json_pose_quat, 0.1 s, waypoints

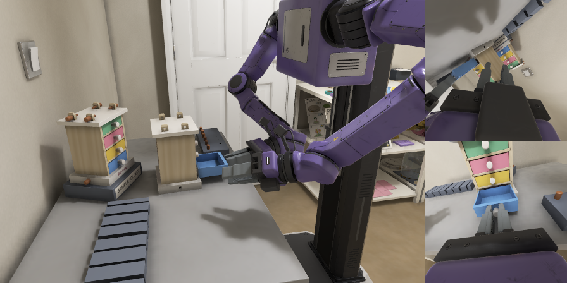R 362 119 43, 98 8 -18, 8 -100 0, 14. L 397 310 93, 85 -45 -29, 50 49 72, 24. Base. Camera 520 936 428, -12 -92 -36, -99 14 -3
{"right": {"position": [0.362, 0.119, 0.043], "rotation": [0.025, -0.766, -0.030, -0.641], "gripper": 0.014}, "left": {"position": [0.397, 0.310, 0.093], "rotation": [0.586, 0.496, 0.631, 0.105], "gripper": 0.024}, "base": [0.000, 0.000, 0.000]}

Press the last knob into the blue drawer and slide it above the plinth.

{"right": {"position": [0.370, 0.119, 0.043], "gripper": 0.000}, "left": {"position": [0.398, 0.311, 0.093]}}
